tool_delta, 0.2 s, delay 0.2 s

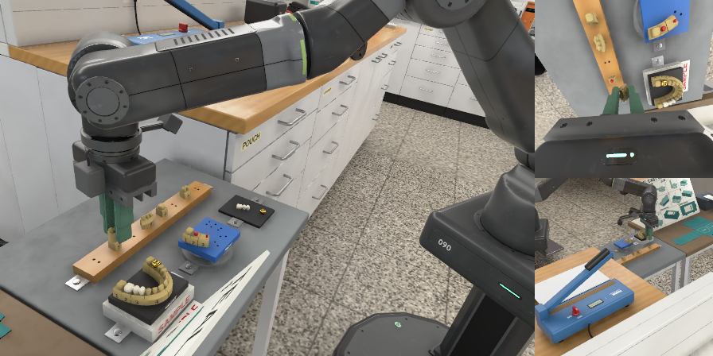R -163 356 435, -1 100 0, 81 1 -58, 17. Camera 429, 7 49 87, 99 -14 0

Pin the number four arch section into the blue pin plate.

R584568486500500538484
